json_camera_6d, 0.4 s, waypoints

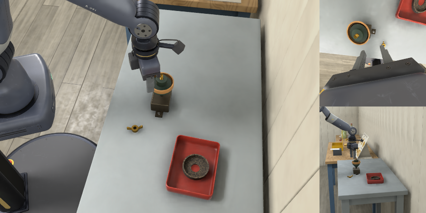R -33 -72 959, 1 58 82, 26 79 -56, 44. Camera 904, -1 -58 -81
{"arm": {"position": [-0.033, -0.072, 0.959], "rotation": [0.966, -0.220, 0.139, 0.260, 0.788, -0.559], "gripper": 0.044}}

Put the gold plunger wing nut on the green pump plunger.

{"arm": {"position": [-0.078, 0.028, 0.999], "rotation": [0.871, -0.404, 0.279, 0.491, 0.705, -0.512], "gripper": 0.045}}
